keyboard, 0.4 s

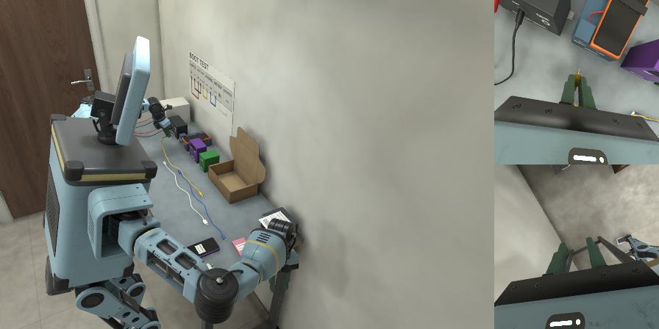R 176 941 659, 8 96 -26, -96 0 -28, 36. L -375 963 1624, 25 94 23, 69 -1 -72, 9. Base. Camera 1907, 4 57 82, 100 -7 0

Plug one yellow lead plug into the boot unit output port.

L> d13 f15 w33 e10 x9
